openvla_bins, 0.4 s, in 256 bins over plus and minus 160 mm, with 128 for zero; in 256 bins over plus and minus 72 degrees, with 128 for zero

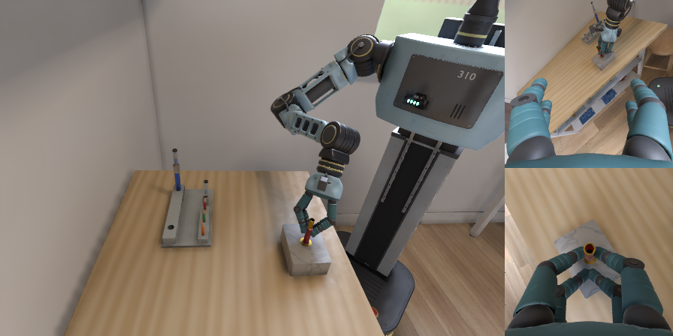R 138 143 648, -29 95 6, -90 -30 31, 5, tips 19 -10 130, 19 12 131, -19 4 129, -19 -5 130. L 455 46 409, -85 32 42, 42 -5 90, 112, tips 19 66 131, 19 -66 131, -19 -66 131, -19 66 131. Base. Camera 551, 8 -82 -56

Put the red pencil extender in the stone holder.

127 135 133 128 128 128 0 128 129 127 128 128 128 128 128 128 128 128 128 128 128 128 128 128 128 255 128 128 128 128 128 128 128 128 128 128 128 128 128 128 128
